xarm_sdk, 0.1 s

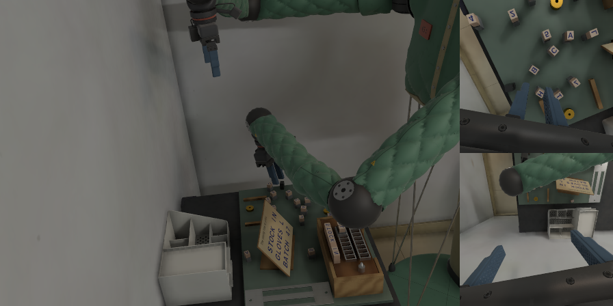R 746 -133 528, 0 0 -100, 0 100 0, 110. L 587 -151 93, -15 17 -97, 73 68 0, 25. Camera 904 1076 961, -12 -85 -51, -97 21 -13
right.set_servo_cartesian([745.9, -132.7, 527.5, -180.0, -0.1, -180.0])
right.set_gripper_position(850)
left.set_servo_cartesian([586.6, -151.5, 93.5, 179.8, -13.0, 133.1])
left.set_gripper_position(194)

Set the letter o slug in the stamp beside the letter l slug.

right.set_servo_cartesian([745.6, -132.4, 527.6, -179.9, -0.1, -180.0])
left.set_servo_cartesian([598.0, -192.4, 78.7, 179.9, -12.5, 138.3])
